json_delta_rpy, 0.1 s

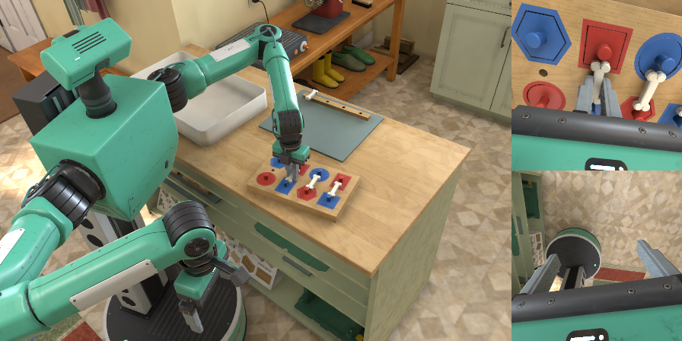R 524 -335 1133, 0 0 -100, 0 -100 0, 110. L 452 294 869, 0 0 -100, 99 -15 0, 12. Base. Camera 851 -691 1882, -35 65 -68, 92 39 -10

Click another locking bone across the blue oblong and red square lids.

{"left": {"position": {"x": -0.3, "y": 0.0, "z": -1.9}, "rotation": {"roll": 0.2, "pitch": 0.0, "yaw": 0.0}, "grip": 0.00}}
